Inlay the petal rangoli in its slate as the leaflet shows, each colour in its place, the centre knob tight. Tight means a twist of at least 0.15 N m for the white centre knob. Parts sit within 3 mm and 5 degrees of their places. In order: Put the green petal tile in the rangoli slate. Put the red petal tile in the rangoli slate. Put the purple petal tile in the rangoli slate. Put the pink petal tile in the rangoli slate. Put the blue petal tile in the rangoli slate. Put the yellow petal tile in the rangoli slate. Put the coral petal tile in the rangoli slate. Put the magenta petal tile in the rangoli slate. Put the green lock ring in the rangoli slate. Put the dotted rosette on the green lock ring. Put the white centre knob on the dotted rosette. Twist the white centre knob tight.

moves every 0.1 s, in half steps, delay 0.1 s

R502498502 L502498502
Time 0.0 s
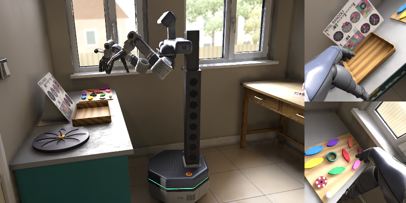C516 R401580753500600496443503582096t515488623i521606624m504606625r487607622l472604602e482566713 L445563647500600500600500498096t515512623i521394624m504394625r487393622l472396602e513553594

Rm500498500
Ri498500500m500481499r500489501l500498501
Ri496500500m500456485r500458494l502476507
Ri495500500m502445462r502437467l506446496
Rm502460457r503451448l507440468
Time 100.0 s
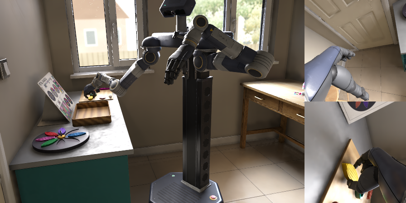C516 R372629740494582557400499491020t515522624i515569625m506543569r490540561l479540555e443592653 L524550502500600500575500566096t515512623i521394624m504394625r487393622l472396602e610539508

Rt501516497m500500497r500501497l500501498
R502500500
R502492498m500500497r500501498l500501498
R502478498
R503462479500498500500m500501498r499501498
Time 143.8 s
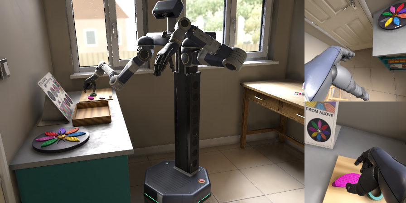C516 R371617744495592462401500514035t515512624i515581625m506543574r490541566l478539560e437596699 L514550550500600500575500566096t515512623i521394624m504394625r487393622l472396602e600539556

R504498501494564501500
R506498501494564503500
R506498499495564505500
R506500499495564505500e535514441
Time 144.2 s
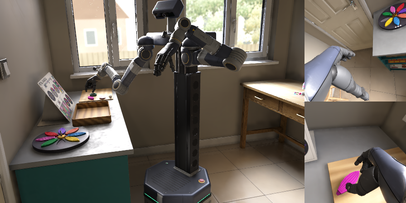C516 R372616744474590465419500559035t515512624i515581625m506543574r490541566l478539560e445601687 L514550550500600500575500566096t515512623i521394624m504394625r487393622l472396602e600539556

R504500499495564505500
R504502498495564507500
R504502498497564506500
R504502498497564506500
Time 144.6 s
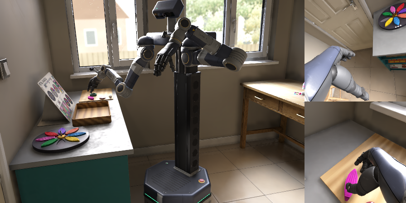C516 R372617744456588479456500590035t515512624i515581625m506543574r490541566l478539560e452603675 L514550550500600500575500566096t515512623i521394624m504394625r487393622l472396602e600539556

R501504496497564506500
R499506496499566506500
R499506496499566506500
R499508496501566506500
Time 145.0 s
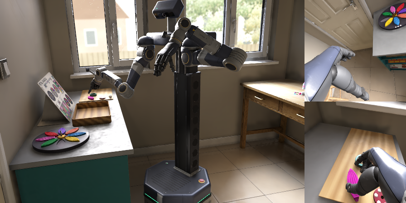C516 R372617744447585502504500600035t515512624i515581625m506543574r490541566l478539560e452599665 L514550550500600500575500566096t515512623i521394624m504394625r487393622l472396602e600539556

R499510496501566506500
R498510496503566506500
R498510498503566506500
R498510498505562505500
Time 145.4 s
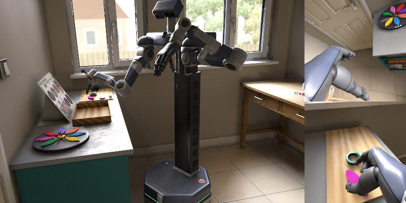C516 R371619744451582529551500586035t515512624i515581625m506543574r490541566l478539560e446592663 L514550550500600500575500566096t515512623i521394624m504394625r487393622l472396602e600539556

R498512498505556505500
R498514500503542506500
R500512502502526504500
R502508502500514502500
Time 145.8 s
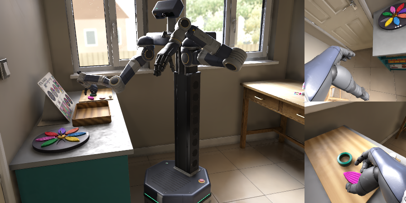C516 R371622744462579548578500562035t515512624i515581625m506543574r490541566l478539560e438588667 L514550550500600500575500566096t515512623i521394624m504394625r487393622l472396602e600539556

R502504500500506500500
hold
hold
R500500502
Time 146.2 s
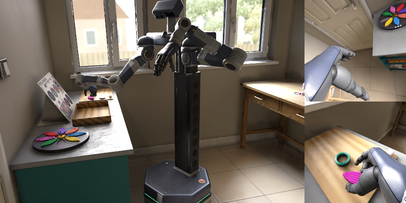C516 R371623744464579550581500559035t515512624i515581625m506543574r490541566l478539560e437587668 L514550550500600500575500566096t515512623i521394624m504394625r487393622l472396602e600539556

R499512504
R497524506498500500500
R499526504
R502520502t500504500i500496500
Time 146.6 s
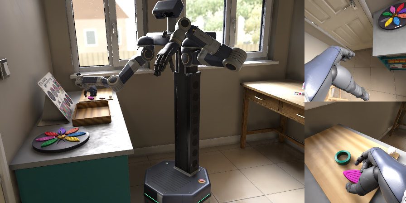C516 R371627745464579549581500559035t515512624i515581625m506543574r490541566l478539560e437588670 L514550550500600500575500566096t515512623i521394624m504394625r487393622l472396602e600539556

R502514500t500512500i500488500
R502508502t500512500i500488500
Rt500510500i500494500
Rt500502500i500495500
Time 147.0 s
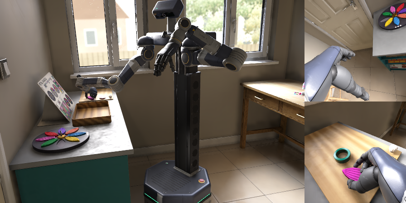C516 R371629745464579549581500559019t515523624i515571626m506543574r490541566l478539560e437588670 L514550550500600500575500566096t515512623i521394624m504394625r487393622l472396602e600539556

Rt500502499i501494499m500500499l500500499
Rt501508498i502487497m500500497r500500497l501500498
R500498500t501514497i502484496m500500497l501500497
R500486500m500500497r500500497e499492492
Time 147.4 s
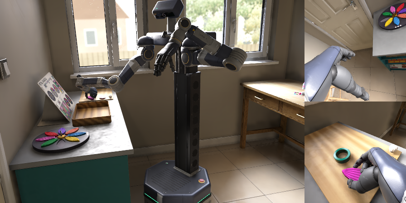C516 R371629745464579549581500559018t515523624i515568625m506543572r490541563l479539558e437588670 L514550550500600500575500566096t515512623i521394624m504394625r487393622l472396602e600539556

R503470496500496502500t501516496i502485496m500500497r500500497l501500497e504492481
R511454472498482500500t501517496m500500497
R521442447498466496500m500500497r500500497l500501498
R529438424498452496500m500500497r500500497l500500498
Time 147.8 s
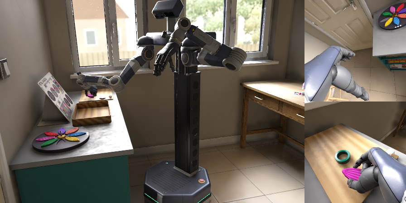C516 R372620739458580543572500569017t515523624i515568625m506543568r490540560l479539555e443589662 L514550550500600500575500566096t515512623i521394624m504394625r487393622l472396602e600539556

R531438409496442497500
R532442405497438494500t502516496m500500497r500501498l500501498e592524450
R532448407497438494500
R530452407497438494500
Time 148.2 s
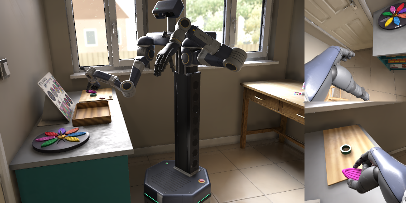C516 R379608717446582519534501594017t515523624i515568625m506543565r490541558l479540552e463595651 L514550550500600500575500566096t515512623i521394624m504394625r487393622l472396602e600539556

R530454407499438492500m500501498r499501499l500501499
R528456406501438492500
R526458406501436492500
R526458406501436492500m500501500r500501499l500501499
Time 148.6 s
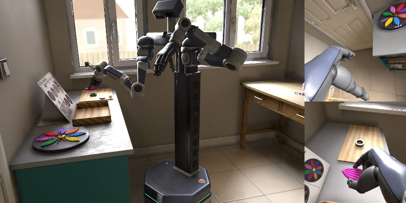C516 R385598694448585493487500599018t515523624i515568625m506544563r490542557l478541551e477598649 L514550550500600500575500566096t515512623i521394624m504394625r487393622l472396602e600539556

R526458406501438494500e532492486
R526460404501438494500
R526462404501438494500
R523466414501444494500
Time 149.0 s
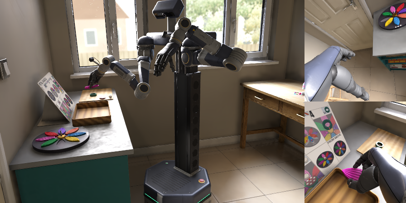C516 R391589672460588473443500582018t515523624i515568625m506545563r490543556l478542551e483596646 L514550550500600500575500566096t515512623i521394624m504394625r487393622l472396602e600539556

R519472427501450496500
R513480448502464498500
R508486471502478498500
R505492489
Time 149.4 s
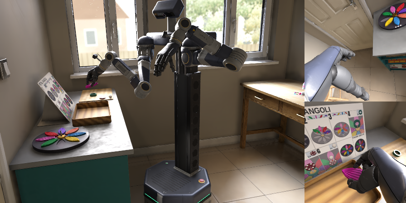C516 R395585659471589465423500563018t515523624i515568625m506545563r490543556l478542551e483594643 L514550550500600500575500566096t515512623i521394624m504394625r487393622l472396602e600539556

hold
R500500502498500500500
hold
hold
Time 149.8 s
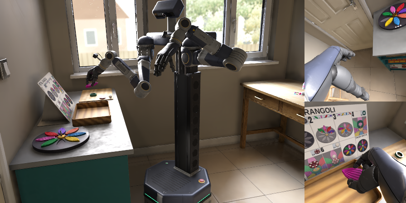C516 R395585659472589464422501563018t515523624i515568625m506545563r490543556l478542551e483593643 L514550550500600500575500566096t515512623i521394624m504394625r487393622l472396602e600539556

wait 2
R499500506
hold
R499500506
hold
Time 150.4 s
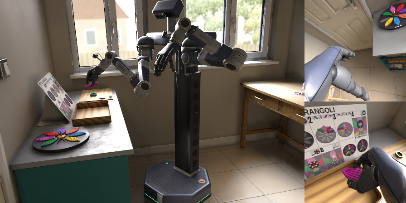C516 R394585659472589464422501563018t515523624i515568625m506545563r490543556l478542551e483593643 L514550550500600500575500566096t515512623i521394624m504394625r487393622l472396602e600539556

R501500504
hold
B503502502
B510509507
B520519514
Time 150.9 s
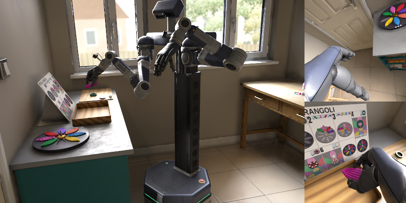C516 R394585658472589464422501562018t515523624i515568625m506545563r490543556l478542551e482594640 L515549549500600500575500566096t515512623i521394624m504394625r488393622l472396602e601539554

B529528521
B537536526
B542540529
B543542530
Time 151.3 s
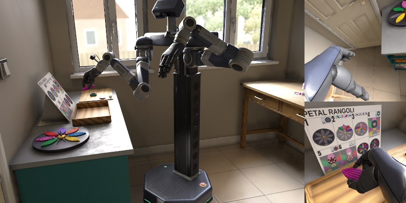C516 R394585629475589462418501557018t515523624i515568625m506545563r490543556l478542551e483593615 L521550529500600500570500571096t515512623i521394624m504394625r487393622l472396602e608539538

B541540530
B538537527
B532530523
B523522516
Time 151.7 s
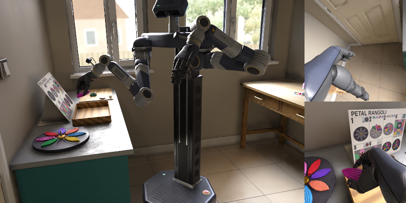C516 R397585592478589460413501550018t515523624i515568625m506545563r490543556l478542551e487594588 L532550502500600500564500577096t515512623i521394624m504394625r487393622l472396602e617539521

B513512509
Rt503516496
hold
hold
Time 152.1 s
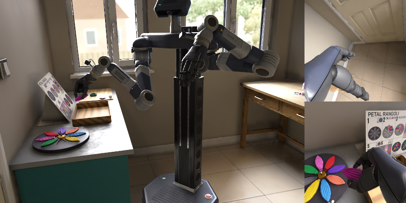C516 R398585582479589460412501548018t516523624i515568625m506545563r490543556l478542551e487594582 L536550496500600500562500578096t515512623i521394624m504394625r487393622l472396602e619539518

hold
hold
hold
hold
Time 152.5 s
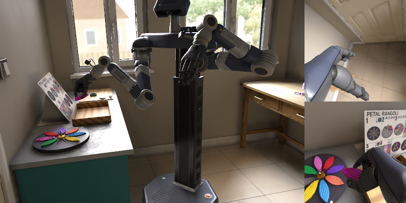C516 R398585582479589460412501547018t517523624i515568625m506545563r490543556l478542551e488594583 L535550496500600500562500578096t515512623i521394624m504394625r487393622l472396602e619539518

hold
R497506494500496500500t500516496
R493516477500490500500
R486528453502480500500
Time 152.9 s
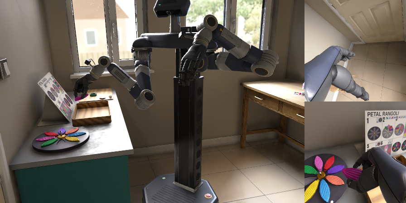C516 R398586581480589459411501546018t516523624i515568625m506545563r490543556l478542551e488594583 L535550497500600500562500578096t515512623i521394624m504394625r487393622l472396602e619539518

R479540434504470499500
R475554416504462499500
R472562407502458500500
R471564403502458500500
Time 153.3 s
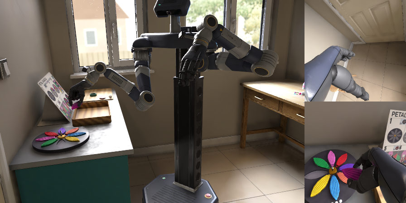C516 R393596564490590458403500523018t516523624i515568625m506545563r490543556l478542551e486597586 L535550496500600500562500578096t515512623i521394624m504394625r487393622l472396602e619539518

R471564403504458499500
R473566403504458501500e471492492
R474566405502458502500
R477562416502464502500
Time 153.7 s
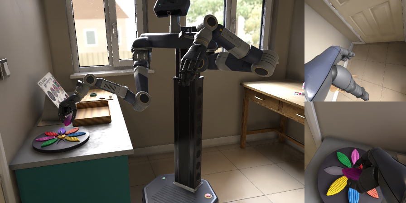C516 R388611543504592460400501491018t516523624i515568625m506545563r490543556l478542551e479596585 L535550496500600500562500578096t515512623i521394624m504394625r487393622l472396602e619539518

R479556432500470502500
R486542455500480502500
R493526477500490502500
R497512492498496502500
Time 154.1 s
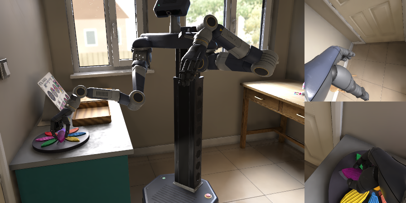C516 R384622530512592464404501472018t516523624i515568625m506545563r490543556l478542551e474594584 L535550496500600500562500578096t515512623i521394624m504394625r487393622l472396602e619539518

hold
hold
R500498502
hold
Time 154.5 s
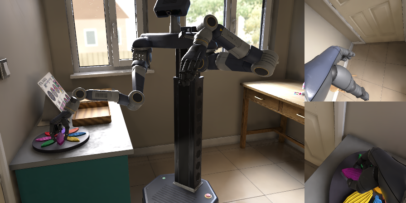C516 R384623529511592463404500471018t516523624i515568625m506545563r490543556l478542551e474595585 L535550496500600500562500578096t515512623i521394624m504394625r487393622l472396602e619539518

hold
hold
R500498502
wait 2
R498506502
R498512502
R499514504
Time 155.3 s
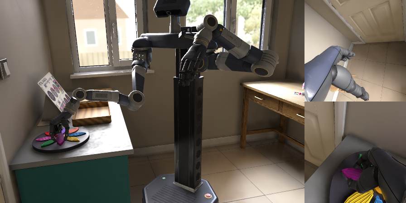C516 R384624529511592463404500471018t516523624i515568625m506545563r490543556l478542551e473595585 L535550496500600500562500578096t515512623i521394624m504394625r487393622l472396602e619539518

R499510504
R502504500
R503500494t500515497
R503500494
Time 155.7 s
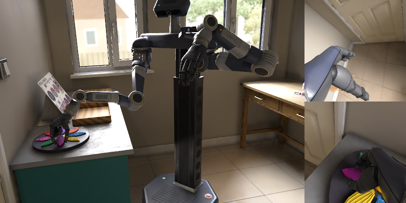C516 R384626528511592463404500471018t516523624i515568625m506545563r490543556l478542551e474595585 L535550496500600500562500578096t515512623i521394624m504394625r487393622l472396602e619539518

R502500498496500499500
R500502502487500496500
R499504506483500494500
R499506508481500494500
